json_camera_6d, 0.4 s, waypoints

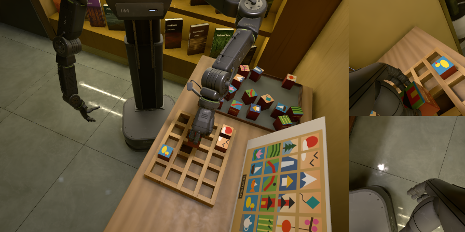R -492 -13 1289, 60 -1 80, -43 83 34, 81, tips 13 -10 103, 18 89 104, 3 90 105, -11 90 102, -24 88 86. L 76 64 716, -4 57 82, 32 -77 55, 39, tips 12 -13 104, 20 -64 105, 5 -65 105, -9 -35 47, -18 -35 43. Base. Camera 1608, 4 -58 -81
{"right": {"position": [-0.492, -0.013, 1.289], "rotation": [0.671, 0.552, -0.496, -0.434, 0.834, 0.341], "gripper": 0.081, "thumb": [0.013, -0.010, 0.103], "index": [0.018, 0.089, 0.104], "middle": [0.003, 0.090, 0.105], "ring": [-0.011, 0.090, 0.102], "little": [-0.024, 0.088, 0.086]}, "left": {"position": [0.076, 0.064, 0.716], "rotation": [-0.946, -0.287, 0.152, 0.322, -0.767, 0.555], "gripper": 0.039, "thumb": [0.012, -0.013, 0.104], "index": [0.020, -0.064, 0.105], "middle": [0.005, -0.065, 0.105], "ring": [-0.009, -0.035, 0.047], "little": [-0.018, -0.035, 0.043]}, "base": [0.000, 0.000, 0.000]}

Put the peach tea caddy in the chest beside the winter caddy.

{"right": {"position": [-0.493, -0.013, 1.290], "rotation": [0.671, 0.552, -0.496, -0.433, 0.834, 0.342], "gripper": 0.081, "thumb": [0.013, -0.010, 0.103], "index": [0.018, 0.089, 0.104], "middle": [0.003, 0.090, 0.105], "ring": [-0.011, 0.090, 0.102], "little": [-0.024, 0.088, 0.086]}, "left": {"position": [0.025, 0.129, 0.716], "rotation": [-0.918, -0.346, 0.193, 0.393, -0.736, 0.552], "gripper": 0.024, "thumb": [0.013, -0.032, 0.101], "index": [0.019, -0.056, 0.103], "middle": [0.005, -0.055, 0.103], "ring": [-0.009, -0.035, 0.047], "little": [-0.018, -0.035, 0.043]}, "base": [0.000, 0.000, 0.000]}
